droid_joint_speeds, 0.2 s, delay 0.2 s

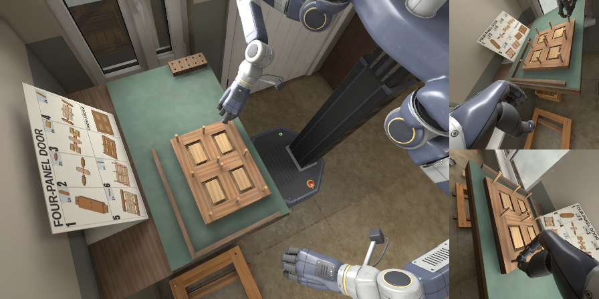R joints 55 83 -107 128 37 -56 43, 405 -110 85, 19 -12 -98, 73 68 6, 0, tips 14 38 125, 22 46 124, 7 58 127, -10 41 61, -21 38 56. L joints 89 86 -87 93 112 -66 -46, 434 384 143, 0 0 -100, -71 70 0, 45, tips 14 -17 125, 21 -78 126, 4 -77 126, -13 -78 122, -28 -80 109. Torso joints 536. Base. Camera 657 256 825, -23 -32 -92, -90 42 8

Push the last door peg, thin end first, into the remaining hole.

[0.00, 0.00, 0.00, 0.00, 0.00, 0.00, 0.00, 0.72, 0.000, 0.000, 0.000, -0.009, 0.005, -0.002, 0.001, -0.003, 0.007, 0.000, 0.000, 0.007, 0.000, 0.000, 0.000, 0.00, 0.00, 0.00, 0.00, 0.00, 0.00, 0.00, 0.53, 0.000, 0.000, 0.000, 0.000, 0.000, 0.000, 0.000, 0.000, 0.000, 0.000, 0.000, 0.000, 0.000, 0.000, 0.000, 0.000, 0.000, 0.000, 0.00]
